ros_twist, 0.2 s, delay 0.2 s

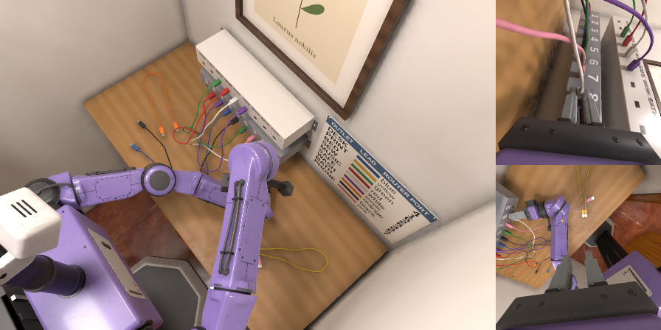R 446 -77 404, -13 11 -99, -64 -77 0, 27. L 673 86 111, 64 77 1, 0 -1 100, 12. Base. Camera 290 -302 1220, 26 31 -91, 78 -62 1

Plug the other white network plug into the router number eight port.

right_twist: {linear: {x: 0.000, y: 0.000, z: 0.000}, angular: {x: 0.00, y: 0.00, z: 0.00}}
right_gripper: {position: 0.027}
left_twist: {linear: {x: 0.000, y: 0.000, z: 0.000}, angular: {x: 0.03, y: -0.02, z: 0.00}}
left_gripper: {position: 0.027}
cmd_vel: {linear: {x: 0.000, y: 0.000}, angular: {z: 0.00}}
